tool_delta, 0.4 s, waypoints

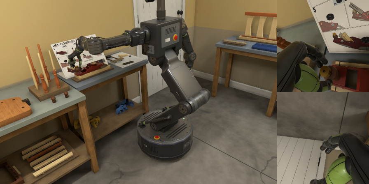R 302 1008 1933, -11 -4 99, -20 98 2, 70, tips 15 5 124, 24 89 125, 6 90 126, -10 40 66, -22 39 60. L -523 565 1534, 0 100 -1, 98 0 -18, 33, tips 15 -23 124, 23 -71 126, 6 -71 125, -10 -40 65, -22 -39 59. Base. Camera 1443, -3 48 88, 100 7 0

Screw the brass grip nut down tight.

R500501501500500500499t500500500i500500500m500500500r500500500l500500500 L500500502500499409501t500500500i501499499m500499501r500499499l500500501 B500500500
